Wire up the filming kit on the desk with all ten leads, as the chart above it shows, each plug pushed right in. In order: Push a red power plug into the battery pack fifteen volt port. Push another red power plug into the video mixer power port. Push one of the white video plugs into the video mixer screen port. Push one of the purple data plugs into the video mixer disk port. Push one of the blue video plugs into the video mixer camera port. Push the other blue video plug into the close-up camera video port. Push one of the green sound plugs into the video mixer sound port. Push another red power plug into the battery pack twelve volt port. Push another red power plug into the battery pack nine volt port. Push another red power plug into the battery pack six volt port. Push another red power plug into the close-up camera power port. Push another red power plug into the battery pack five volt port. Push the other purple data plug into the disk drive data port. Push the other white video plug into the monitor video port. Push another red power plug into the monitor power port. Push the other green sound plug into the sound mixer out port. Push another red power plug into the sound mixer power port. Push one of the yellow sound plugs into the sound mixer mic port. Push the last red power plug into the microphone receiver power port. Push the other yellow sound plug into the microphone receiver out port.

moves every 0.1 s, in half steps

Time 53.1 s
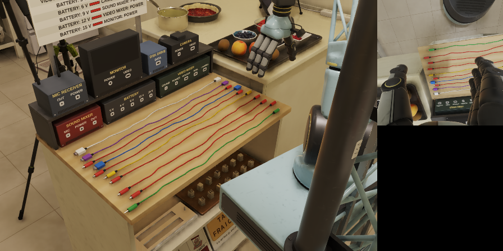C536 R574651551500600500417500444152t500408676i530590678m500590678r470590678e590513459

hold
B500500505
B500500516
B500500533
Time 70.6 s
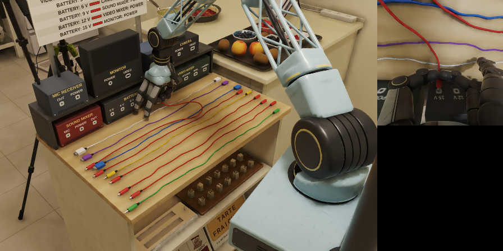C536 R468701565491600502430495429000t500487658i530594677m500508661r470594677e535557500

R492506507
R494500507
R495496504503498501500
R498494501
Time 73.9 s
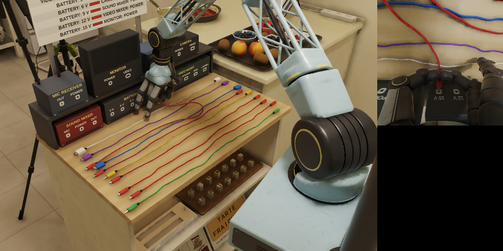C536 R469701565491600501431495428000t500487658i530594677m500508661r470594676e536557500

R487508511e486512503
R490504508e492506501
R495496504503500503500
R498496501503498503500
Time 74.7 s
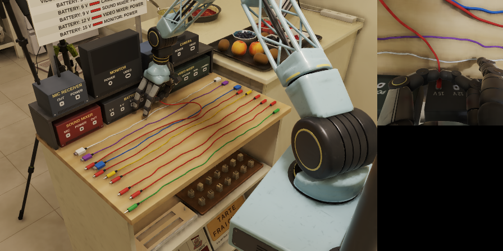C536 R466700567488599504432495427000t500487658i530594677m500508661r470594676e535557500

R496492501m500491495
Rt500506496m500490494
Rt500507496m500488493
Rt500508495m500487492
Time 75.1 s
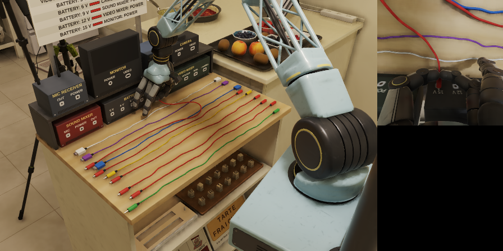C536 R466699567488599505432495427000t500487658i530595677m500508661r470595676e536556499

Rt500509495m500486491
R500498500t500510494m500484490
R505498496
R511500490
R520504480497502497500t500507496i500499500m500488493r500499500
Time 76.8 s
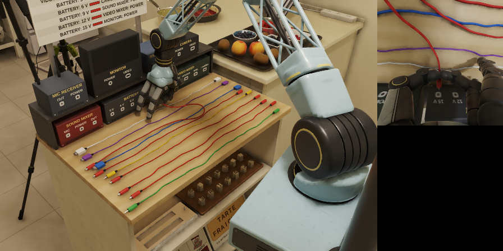C536 R470701563491600501431495428000t500487658i530594677m500508661r470594676e536555499

R485502516
R488502513
R487504511
R489506510
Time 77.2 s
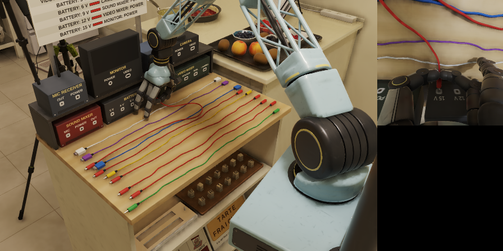C536 R468702566491600501431495428000t500487658i530594677m500508661r470594676e534558500

R492504507
R494500507
R497498503503500501500
R498496501503498503500
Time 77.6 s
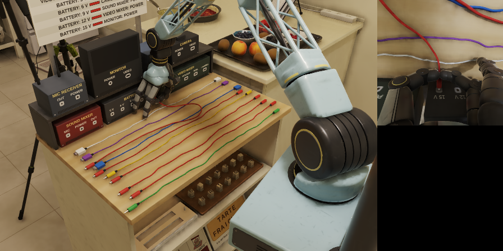C536 R466702567491600502431495428000t500487658i530594677m500508661r470594676e534559501

R498492501503498503500
R498490501503498503500
R496488501503498503500m500491495r500501500
R496488501503498503500t500506496i500501499m500489494
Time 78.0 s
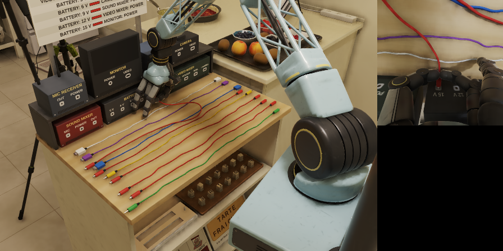C536 R466700567489599504432495427000t500487659i530594677m500508661r470595676e535557500

R496490501501498504500t500507495m500488493
Rt500508495m500487492
Rt500510494m500485491
Rm500484490
hold
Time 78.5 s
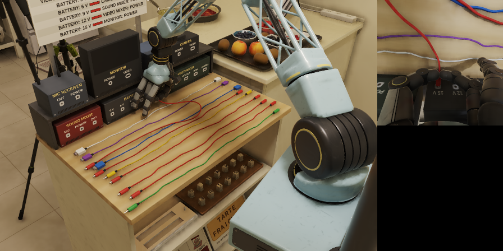C536 R466700567488599504432494426000t500487659i530595676m500508661r470595676e536557500

R496496506503498503500t500511493
R491494512507496506500
R488492513507496506500
R487490516
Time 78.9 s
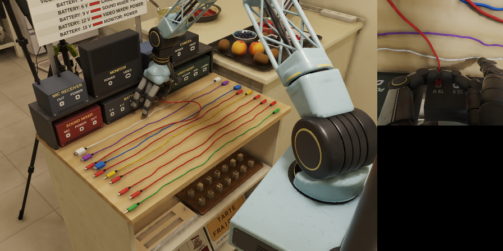C536 R465700568485599506434495425000t500487659i530595676m500508661r470595676e537557500

R487494511503498503500
hold
R489496510
hold
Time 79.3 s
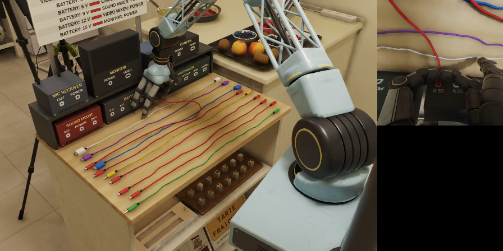C536 R465700568485599506434495425000t500487659i530595676m500508661r470595676e537557500

hold
R493494505
R498494501
Rt500507495i500508497m500490492r500508496
R498496501t500499497i500516491m500501496r500520489
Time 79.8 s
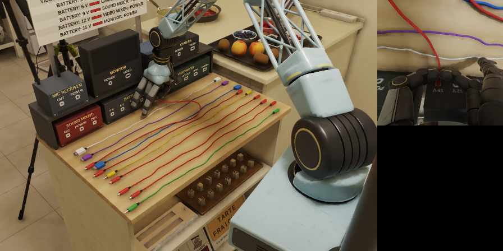C536 R465700568484599507434495425000t500487659i530597675m500508661r470596675e537556500

Rt500494499i500522487m500509498r500522487
R499496503t500493500i500519487m500510500r500516489
R499498503500500500500t500493500i500513490r500513490
Ri500508493m500503501
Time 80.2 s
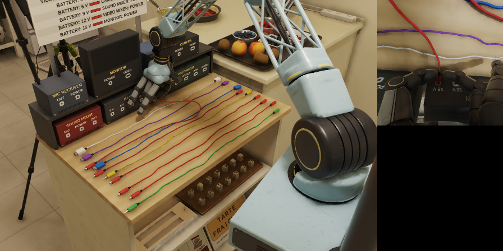C536 R465699568484598507435495425011t500482658i530618662m500516660r470618663e537556500

Rt500499500
R502498499
R504490499t500501500
R507482495
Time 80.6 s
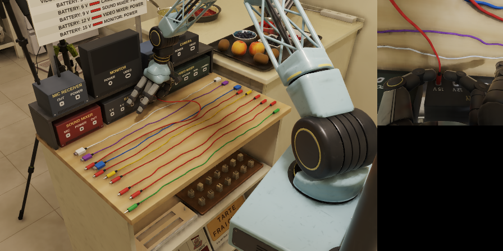C536 R465699568484598507435495425015t500480658i530624657m500518660r470625657e538556500

R511476490
R519472482
R535464474
R554456472500502500500
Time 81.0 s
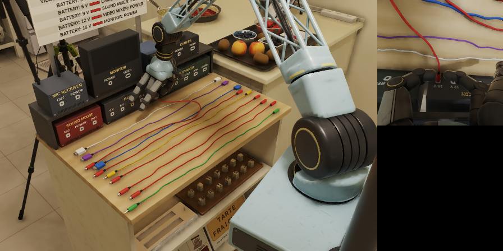C536 R468694566484598507435495425015t500480658i530624657m500518660r470625657e541550496

R569458479500514500500
R575468490500526500500
R575480500497536499500
R570488506497538499500
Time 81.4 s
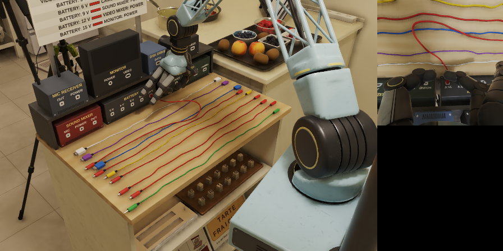C536 R484686562485598510424495436014t500480658i530624657m500518660r470625657e548540490

R567492509499540498500
R564494511500538500500
R562492513500538500500
R563494515500538500500
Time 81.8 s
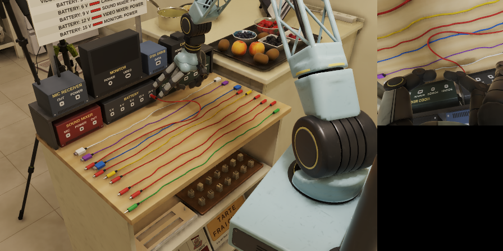C536 R495685564488598513410494456014t500480658i530624657m500518660r470625657e550536486

R561494514499538498500
R558494513499540498500
R557494517499540498500
R556496518500538500500
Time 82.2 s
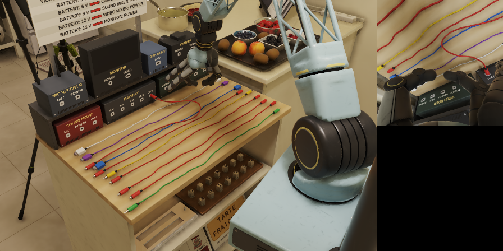C536 R508684568492599515402495483014t500480658i530624657m500518660r470625657e550534484

R556498520500538500500
R554498521500538500500
R553498523499538498500
R553500523499538498500
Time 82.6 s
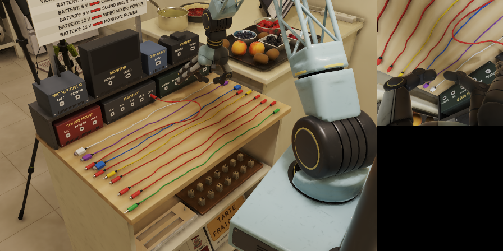C536 R519683572496599516401494510014t500480658i530624657m500518660r470625657e550534484

R554500525502538499500
R553500528502538499500
R551500530500538500500
R550504533499540498500
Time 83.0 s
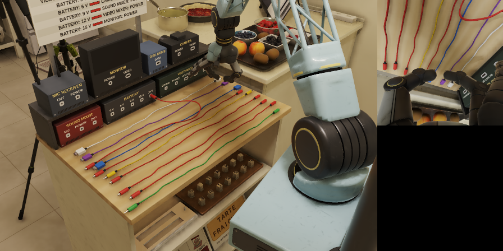C536 R531683579501599517409494540014t500480658i530624657m500518660r470625657e549535485

R552504536499540498500
R550504537500538500500
R547506536502532499500
R544508533502528499500
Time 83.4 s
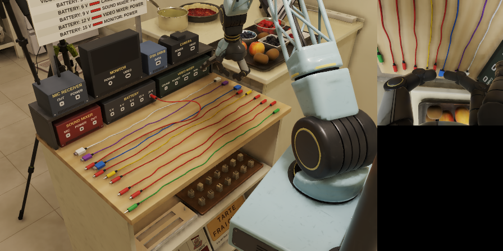C536 R542684586506599515423495563014t500480658i530624657m500518660r470625657e548539489

R534508528500520500500
R528506519500514500500
R522506513
R514506508
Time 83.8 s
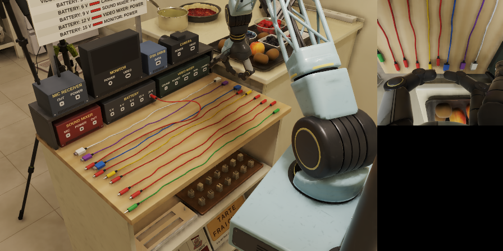C536 R548686591507599514430495571014t500480658i530624657m500518660r470625657e548543493

R508504504
hold
hold
hold
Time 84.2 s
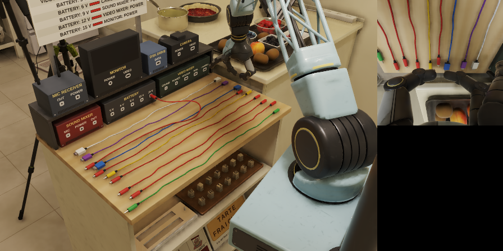C536 R549687591507599515430495571014t500480658i530624657m500518660r470625657e549543493

R500514500
R499532498
R499556498500498500500e487530522
R499572498e487538528
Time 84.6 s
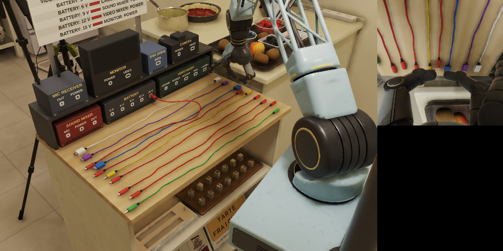C536 R549692591507599515430495571014t500480658i530624657m500518660r470625657e547546496

R499572498500498500500
R501562497500498500500
R502546499
R500534500
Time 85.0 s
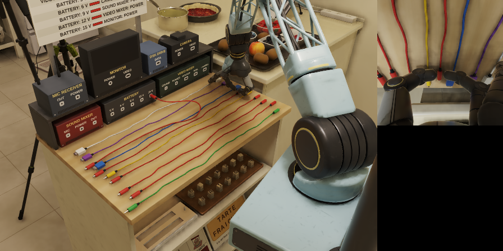C536 R549706591507599514429495570014t500480658i530624657m500518660r470625657e546553501

R500522500
R499514498
R500508500
hold
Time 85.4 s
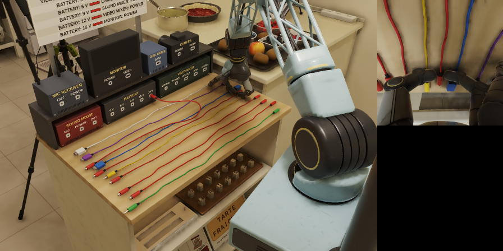C536 R549709591507599515429495570014t500480658i530624657m500518660r470625657e546555503

R500504500
hold
Rt500500501
hold
Rt500501501m500498500
Rt500504501m500495500
Rm500495500
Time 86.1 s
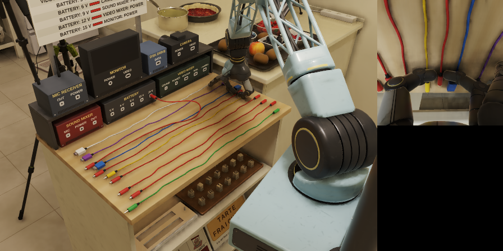C536 R549709591507599514429495570011t500481657i530624657m500516660r470625657e546555503

Rt500504501m500495500
Rt500504500m500495500
Rt500504500m500495500
Rt500504500m500495500
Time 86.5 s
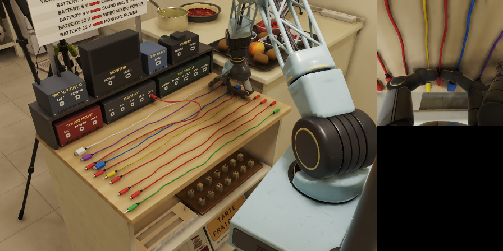C536 R549709591507599514429495570003t500485658i530624657m500511661r470625657e546555503

Rt500502499i500499502m500494497r500498501
Rt500506496i500495504m500489493r500495504
Rt500509494i500493506m500484490r500493506
R498502501t500509495i500492506m500485491r500492506
